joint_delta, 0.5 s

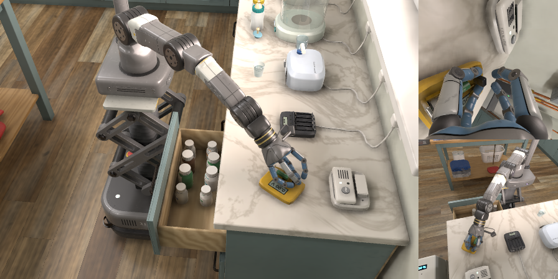R joints 44 74 33 20 22 21, 565 -477 242, 66 -45 -60, -5 -82 56, 26, tips 0 -23 123, 17 0 121, 0 16 121, -22 0 123. Torso joints 200. Camera 410 -1169 1131, -8 67 -74, 99 11 -1

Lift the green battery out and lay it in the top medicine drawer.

R501479531511491488507t500500500i506500501m500507502r498500500
